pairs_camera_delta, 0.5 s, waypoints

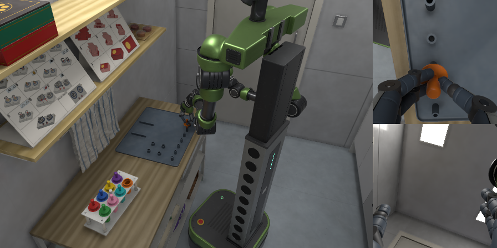R 214 -402 1721, -14 -84 -52, 76 25 -60, 126, tips 0 -75 146, 12 74 147, -12 74 147. L 3 -15 2030, -1 78 63, -90 -28 34, 6, tips 0 13 146, 12 -10 147, -12 -10 146. Base. Camera 2122, 1 -78 -63

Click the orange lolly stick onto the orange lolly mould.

R: position x=+0 y=+0 z=+0 thumb thumb_x=+0 thumb_y=+0 thumb_z=+0 index index_x=+0 index_y=+0 index_z=+0 middle middle_x=+0 middle_y=+0 middle_z=+0 | L: position x=+0 y=+0 z=+0 grip=-6 thumb thumb_x=+0 thumb_y=-3 thumb_z=-1 index index_x=+0 index_y=+3 index_z=+0 middle middle_x=+0 middle_y=+2 middle_z=-1 | base forward=+0 left=+0 turn_left=+0.0
